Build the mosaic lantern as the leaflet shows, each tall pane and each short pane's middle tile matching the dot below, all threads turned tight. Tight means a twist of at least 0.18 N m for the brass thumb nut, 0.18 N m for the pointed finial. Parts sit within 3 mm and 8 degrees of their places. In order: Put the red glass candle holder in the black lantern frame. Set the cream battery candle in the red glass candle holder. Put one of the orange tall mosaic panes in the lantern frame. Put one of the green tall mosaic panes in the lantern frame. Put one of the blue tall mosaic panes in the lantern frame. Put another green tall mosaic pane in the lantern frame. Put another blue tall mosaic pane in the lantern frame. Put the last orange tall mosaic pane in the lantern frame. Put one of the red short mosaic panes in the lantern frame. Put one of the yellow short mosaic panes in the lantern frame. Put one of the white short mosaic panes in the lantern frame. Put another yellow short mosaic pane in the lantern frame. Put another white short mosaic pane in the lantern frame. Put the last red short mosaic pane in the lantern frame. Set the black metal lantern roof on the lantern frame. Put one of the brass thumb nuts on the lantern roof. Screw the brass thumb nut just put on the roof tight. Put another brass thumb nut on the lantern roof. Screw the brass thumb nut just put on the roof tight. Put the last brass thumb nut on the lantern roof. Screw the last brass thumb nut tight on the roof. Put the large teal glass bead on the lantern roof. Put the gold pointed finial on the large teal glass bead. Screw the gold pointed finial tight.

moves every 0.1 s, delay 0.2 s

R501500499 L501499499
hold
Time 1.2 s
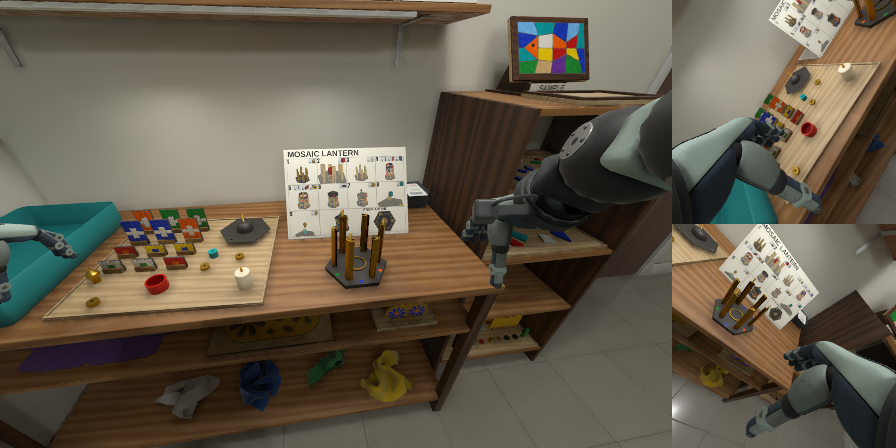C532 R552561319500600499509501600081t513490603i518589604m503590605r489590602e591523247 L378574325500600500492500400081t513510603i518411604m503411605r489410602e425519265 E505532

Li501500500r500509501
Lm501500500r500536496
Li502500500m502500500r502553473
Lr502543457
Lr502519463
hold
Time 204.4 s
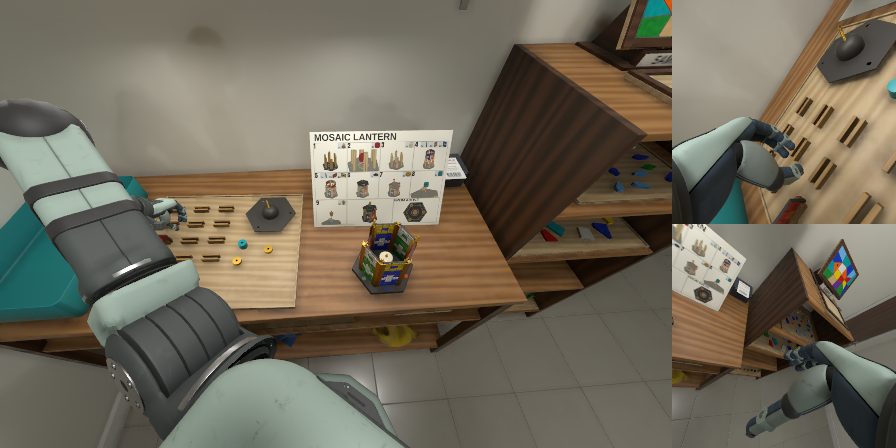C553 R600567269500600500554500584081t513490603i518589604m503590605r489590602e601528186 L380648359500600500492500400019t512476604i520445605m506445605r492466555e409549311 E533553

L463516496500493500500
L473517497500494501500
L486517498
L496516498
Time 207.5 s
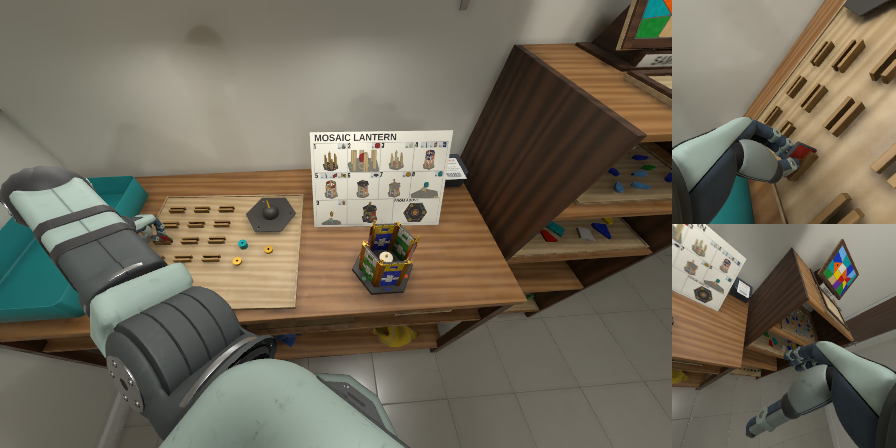C553 R600567269500600500554500584081t513490603i518589604m503590605r489590602e602528186 L363660357500600500503500400001t512468604i520454605m506454605r492466552e401565308 E533553

L540477500498515500500
L550477501498519501500r500500498
L555476501498522500500
L557476501498522500500e528471509
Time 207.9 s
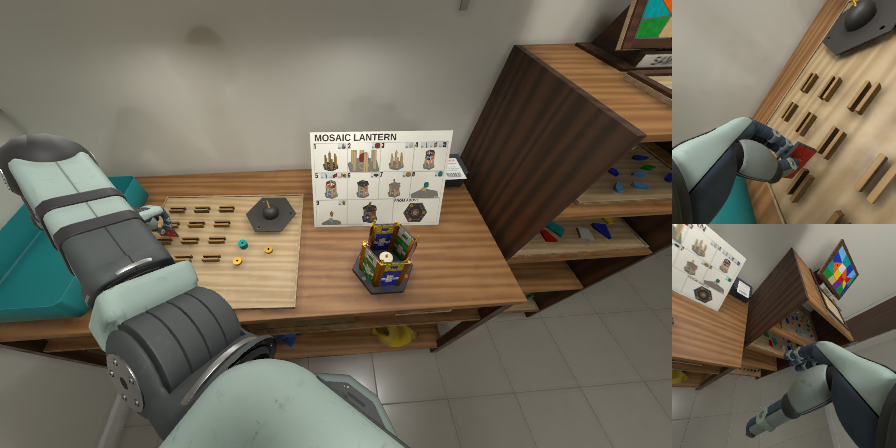C553 R600567269500600500554500584081t513490603i518589604m503590605r489590602e601528186 L378650358499600498483498402001t512468604i519454605m506454605r492466550e409554313 E533553

L557476501498522500500r500499498
L556475500498522500500
L556475501498522501500
L556476501498522501500
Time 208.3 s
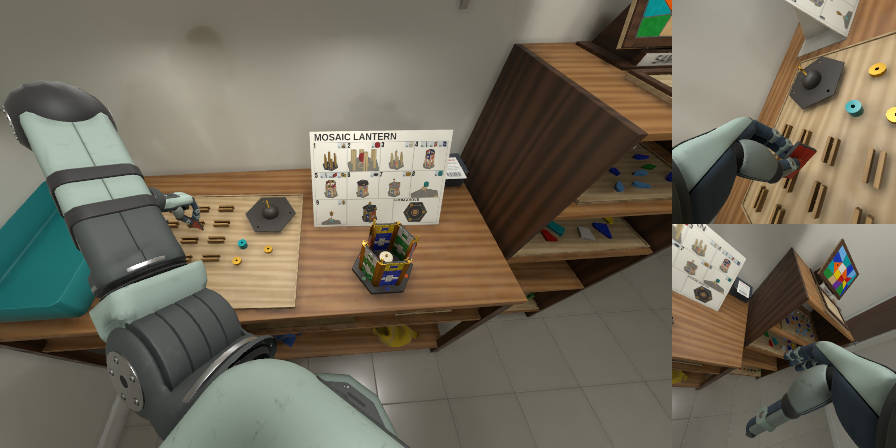C553 R600567269500600500554500584081t513490603i518589604m503590605r489590602e601527186 L403640359497600496451495413001t512467604i519454605m506454605r492465548e423541317 E533553

L557476501498522501500r499499499
L556476500498522501500
L556476500498522501500
L557477500498521502500
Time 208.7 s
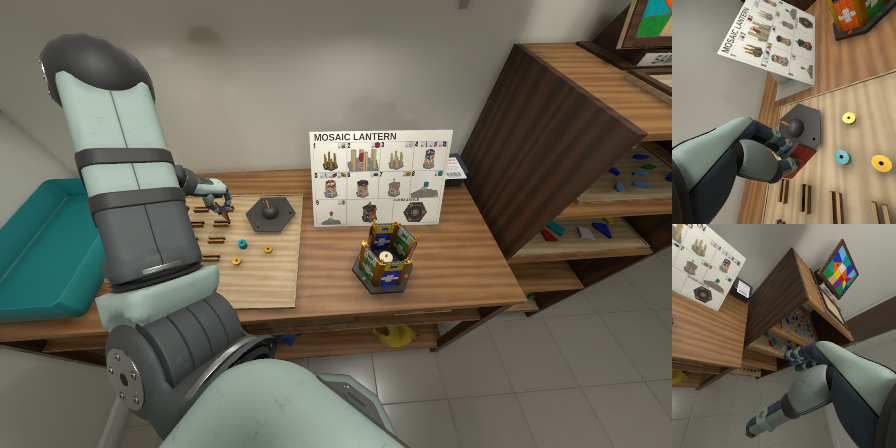C553 R600567269500600500554500584081t513490603i518589604m503590605r489590602e601527186 L428630359493600495425491434001t512467604i519454605m506454605r491464547e440531319 E533553

L558480499498521502500
L558483498499522502500
L558487497499523501500
L558492495499522501500
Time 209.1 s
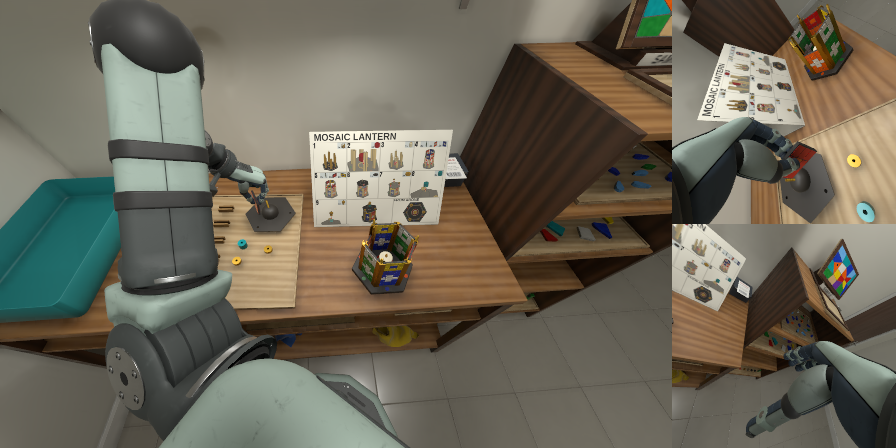C553 R600567269500600500554500584081t513490603i518589604m503590605r489590602e601527186 L453621360487599495408486463001t512467604i519454605m506454605r491464546e458525316 E533553

L558495493500522502500
L559497489500522502500
L558499485500521502500
L557499481501520502500
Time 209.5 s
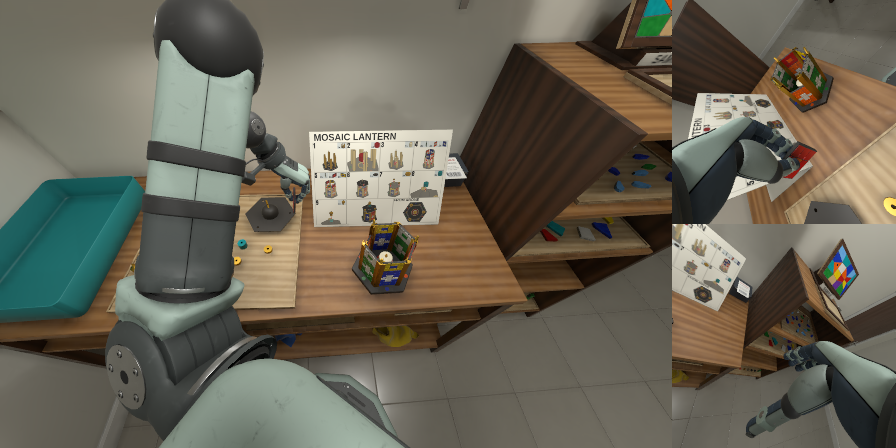C553 R600567269500600500554500584081t513490603i518589604m503590605r489590602e601527186 L480619357483599499402483497001t512467604i519454605m506454605r491464546e474525313 E533553

L556499478501520501500
L554499476500519501500
L550500476500518502500
L541504480501515501500
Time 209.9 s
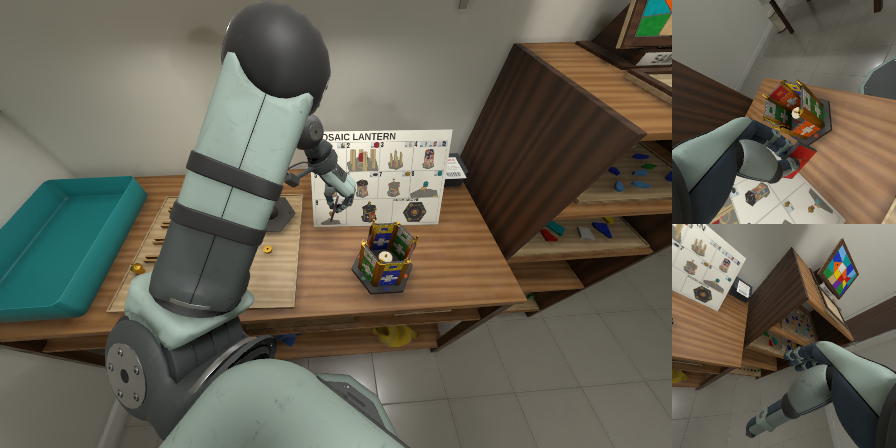C553 R600567269500600500554500584081t513490603i518589604m503590605r489590602e600527186 L505619348481598506406480527001t512467604i519454605m506454605r491464546e489526307 E533553

L528509486501510500500e520510494
L513514492500505500500
L502516498
L498510500
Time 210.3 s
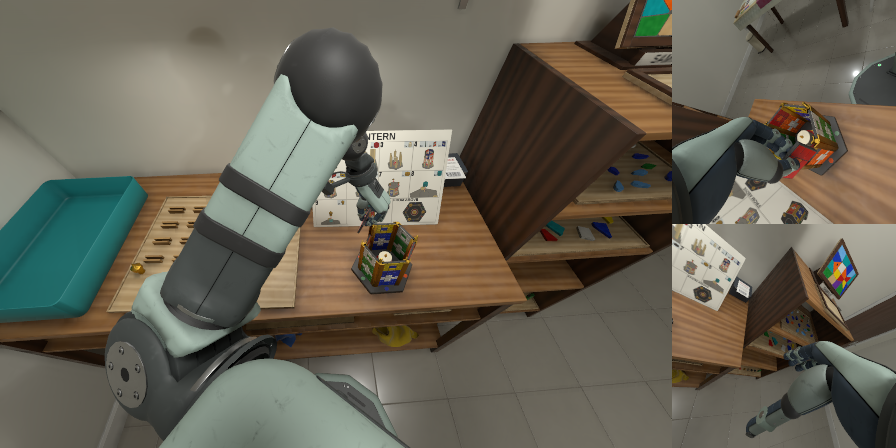C553 R600567269500600500554500584081t513490603i518589604m503590605r489590602e600528186 L518623342480597509412478542001t512467604i519454605m506454605r491464546e498529303 E533553

L498502500
hold
hold
hold
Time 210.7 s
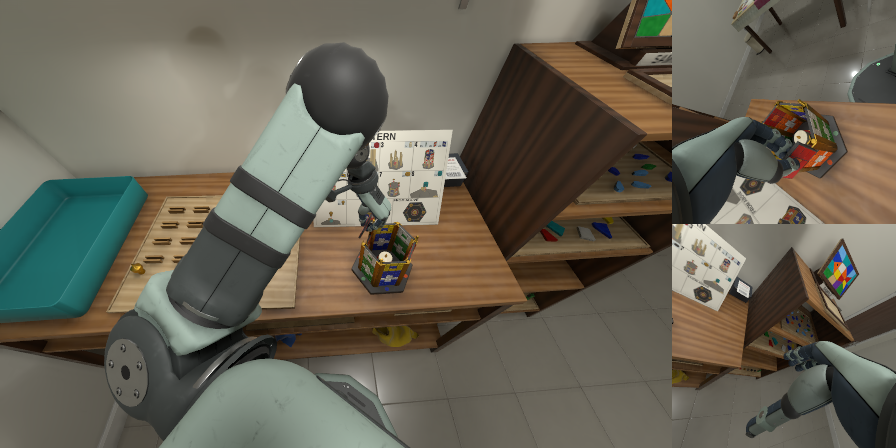C553 R600567269500600500554500584081t513490603i518589604m503590605r489590602e600528185 L518626341480598509412478542001t512467604i519454605m506454605r491464546e499531304 E533553

hold
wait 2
L498500500
L497500500
hold
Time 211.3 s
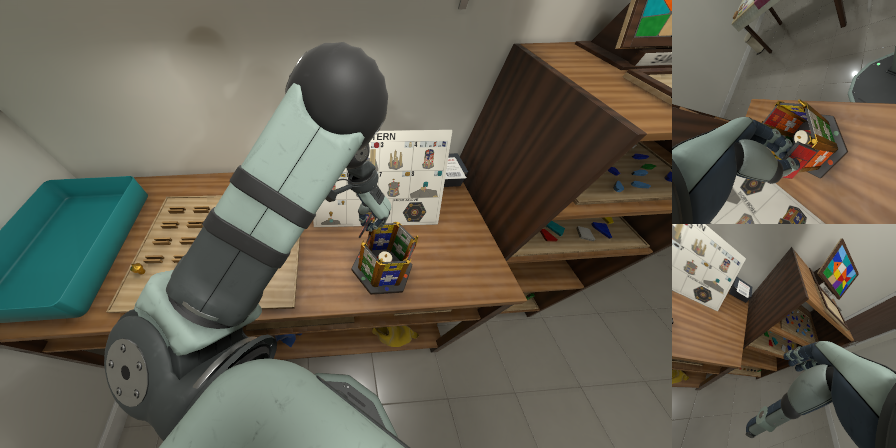C553 R600567269500600500554500584081t513490603i518589604m503590605r489590602e600528186 L518626342480598509412478542001t512467604i519454605m506454605r491464546e499531304 E533553

hold
hold
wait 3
L504503498501501502500
L508505496502502503500e507503496
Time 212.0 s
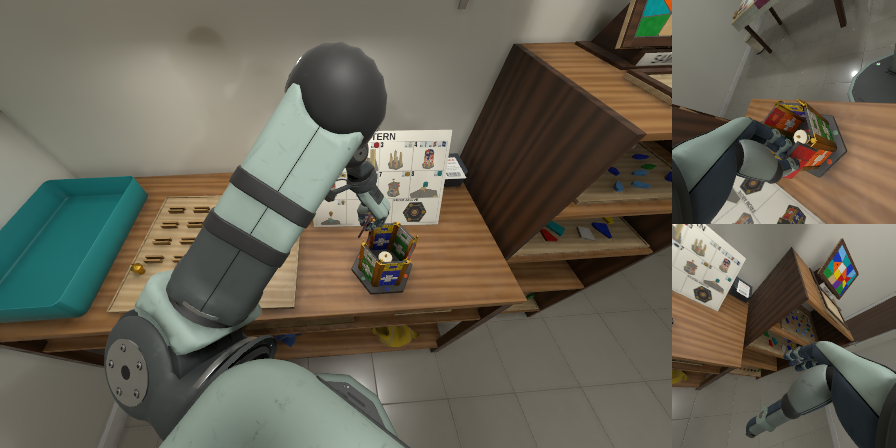C553 R600567269500600500554500584081t513490603i518589604m503590605r489590602e600528186 L518626342480598509412478542001t512467604i519454605m506454605r491464546e499531304 E533553

L508504496501501502500e502501498
L505503497e498499501
L502502497e497499502
L501502498e497499502
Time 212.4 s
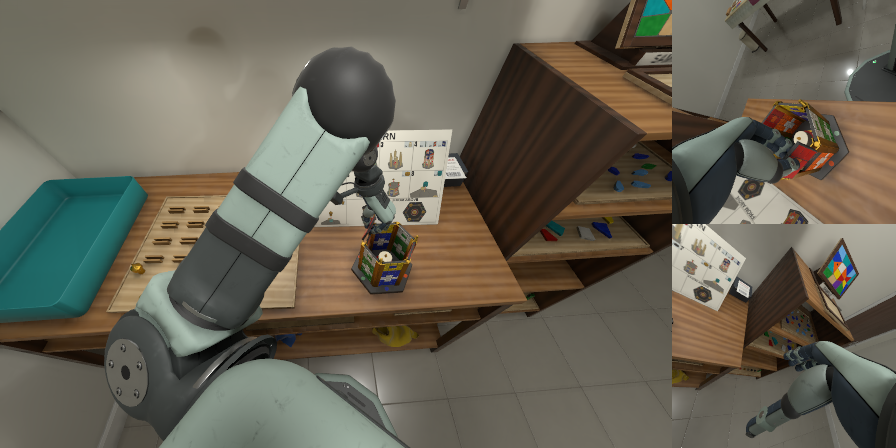C553 R600567269500600500554500584081t513490603i518589604m503590605r489590602e600528186 L521628341477597511413475543001t512467604i519454605m506454605r491464546e500531303 E533553

L502501498e497499502
L502500498t502481492e496499503
L498501499499500497500
L495502501497500493500
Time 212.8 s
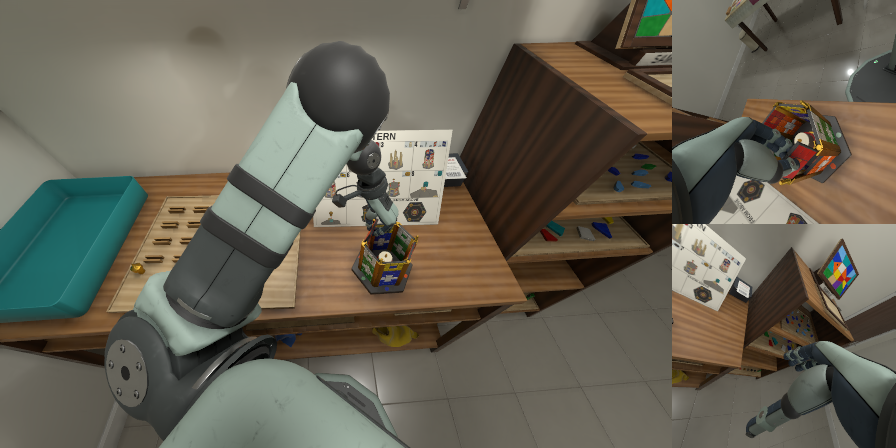C553 R600567269500600500554500584081t513490603i518589604m503590605r489590602e600528186 L523629340477597511413475543001t512467604i519454605m506454605r491464546e499530303 E533553

L493503503495500490500
L493503503494500488500
L494504502494500488500
L495504501495500490500
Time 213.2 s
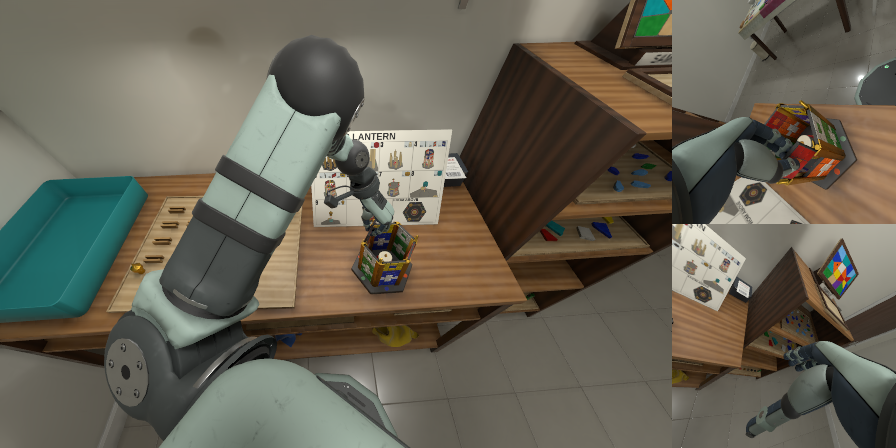C553 R600567269500600500554500584081t513490603i518589604m503590605r489590602e600528186 L521630341491599505411490544001t512467604i519454605m506454605r491464546e492532311 E533553

L497502500498500494500
hold
L499499499
hold
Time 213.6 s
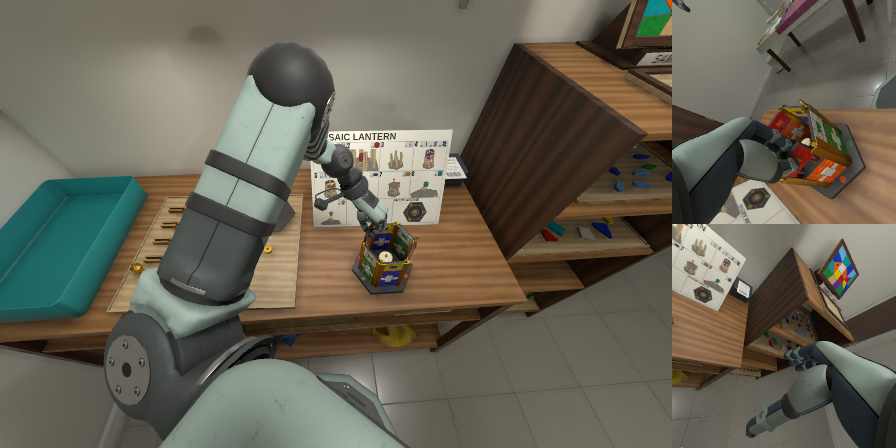C553 R600567269500600500554500584081t513490603i518589604m503590605r489590602e600528185 L520631341501600500410500545001t512467604i519454605m506454605r491464546e487534316 E533553

hold
hold
L499508499
L499516499
L499516499
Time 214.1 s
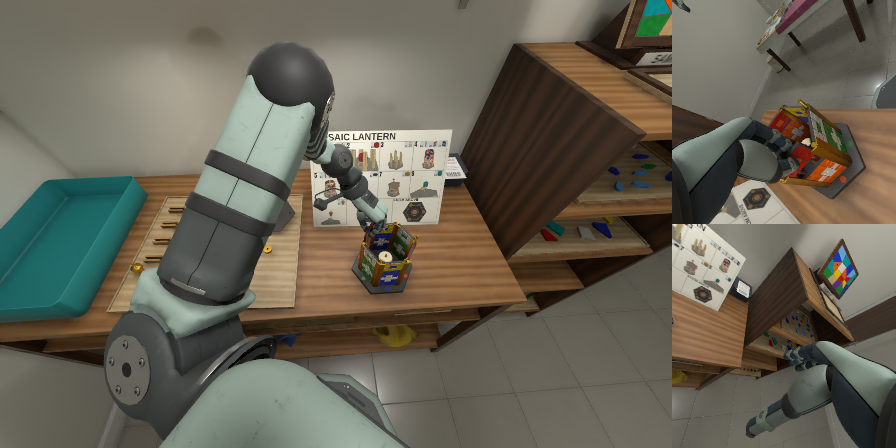C553 R600567269500600500554500584081t513490603i518589604m503590605r489590602e600528186 L520632341501600501410500544001t512467604i519454605m506454605r491464546e487535316 E533553

L499511500
L499505499
hold
hold
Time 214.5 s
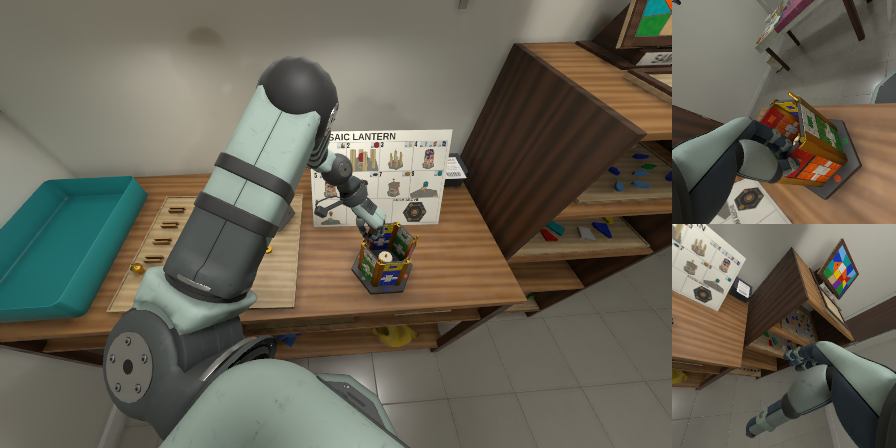C553 R600567269500600500554500584081t513490603i518589604m503590605r489590602e600527185 L520638341500600500410500544001t512467604i519454605m506454605r491464546e488539318 E533553

hold
L499500500t501486495i499508497m499508497
L499501500t500495498i500503499m500503499
Lt500501500i499500500m500500499
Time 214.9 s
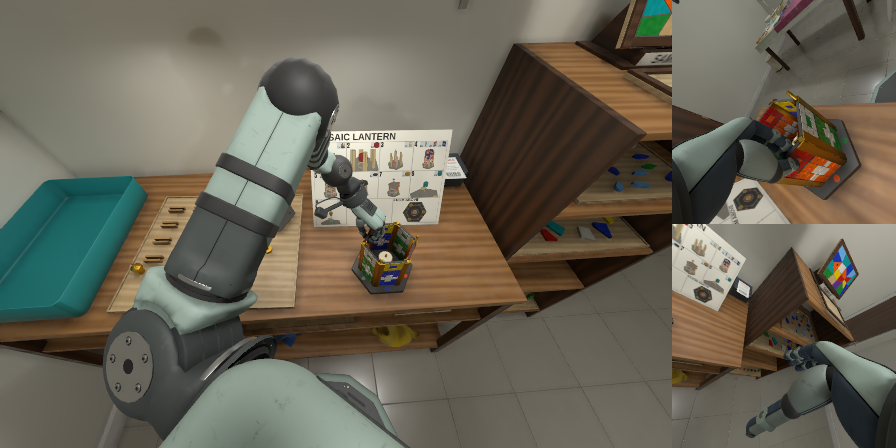C553 R600567269500600500554500584081t513490603i518589604m503590605r489590602e600528186 L520638341500600501410500544001t512468604i520454605m506454605r491464546e488539318 E533553

Li499499500m500499500
Lm500499500
Lt500501500i500499500m500499500
Lt500503500i500497500m500497500
L499499499t500507500i500493500m500492500r500501503
L499497499t500510500i500490500m500490500r501502505
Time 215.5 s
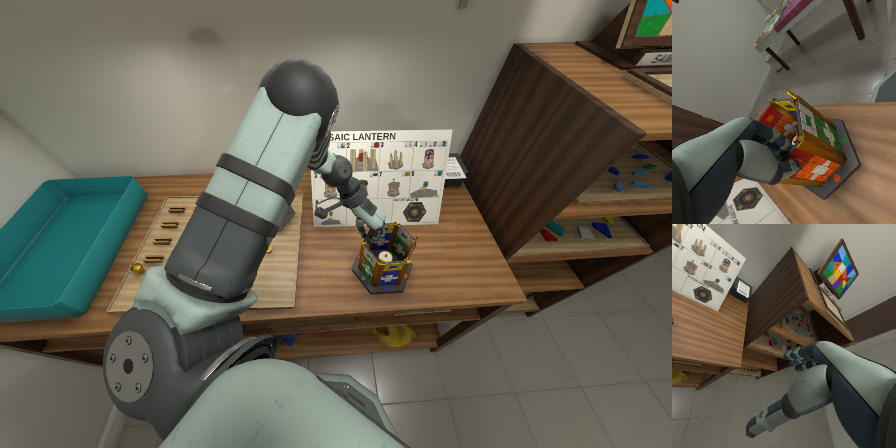C553 R600567269500600500554500584081t513490603i518589604m503590605r489590602e600528186 L520638341500600500410500544005t512470604i519452605m506452605r491464546e488539318 E533553

L499494499t501511500i500489500m500489500r501502506
L499489499t501511500i500489500m500489500r500501505
L499482500t500511500i501489500m500489500r500500504
L496474501499499500500t500511500i501489500m499489500
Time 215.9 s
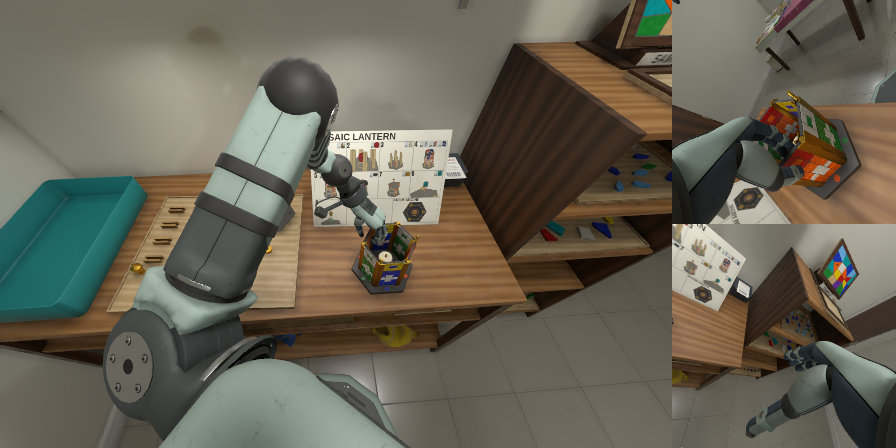C553 R600567269500600500554500584081t513490603i518589604m503590605r489590602e600528185 L520637341500600500410500544028t512481604i519441605m506440605r492466552e488537317 E533553

L490469504499496500500t500512500i500489500m499489500
L479476510500491500500t500512500i500489500m500489500
L468485517500488500500t500511500i500489500m500489500
L462494521500485500500
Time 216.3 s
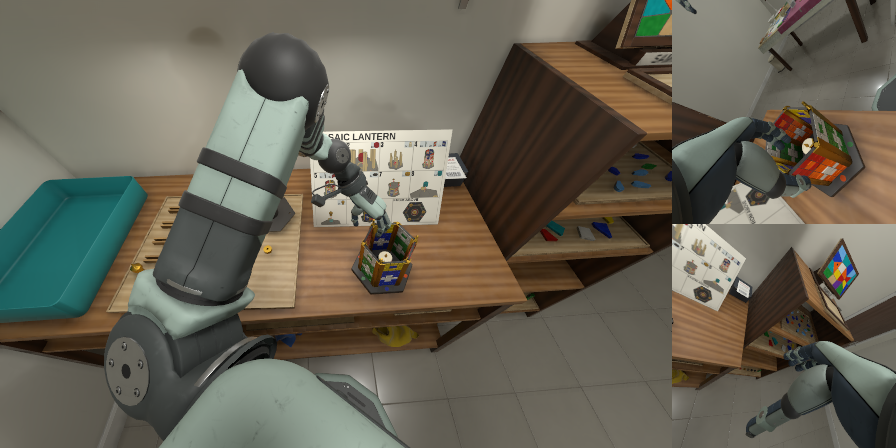C553 R600567269500600500554500584081t513490603i518589604m503590605r489590602e600528186 L517625343500600500408500540056t513495605i520427606m505426605r492466555e482529314 E533553

L458499523500483500500
L457502523500483500500
L459503522500483500500
L461506521500484500500
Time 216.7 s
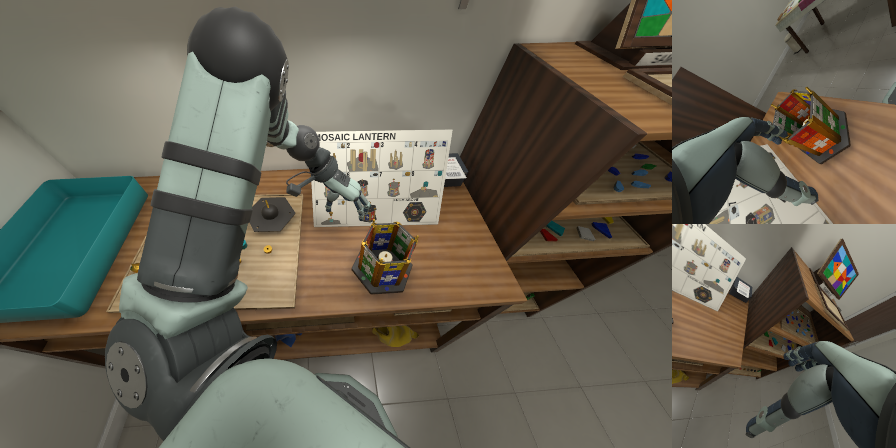C553 R600567269500600500554500584081t513490603i518589604m503590605r489590602e601528186 L500623352500600500401500517074t512504605i520417606m505417605r492466555e471528317 E533553

L462509520500484500500
L465512518500485501500
L467513517500487501500
L469513517501488500500
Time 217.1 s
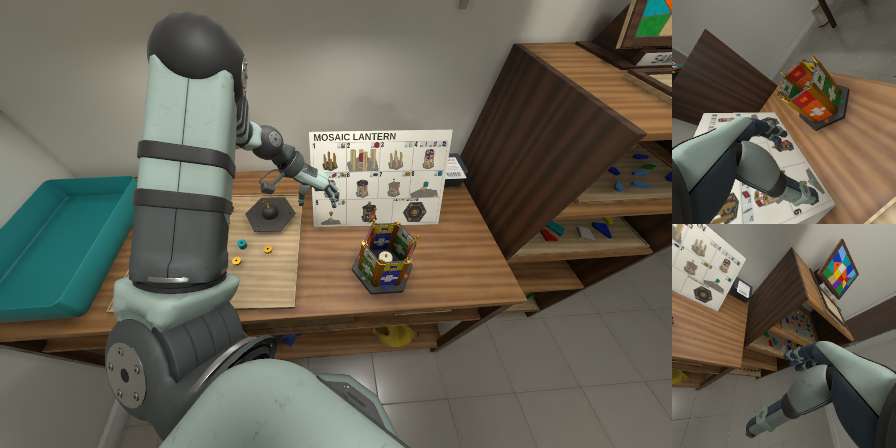C553 R600567269500600500554500584081t513490603i518589604m503590605r489590602e601528186 L483627362501600500400501492074t512504605i520417606m505417605r492466555e460531321 E533553

L469513516501487500500
L469513516500487500500
L469514516500487500500
L469515516500487501500
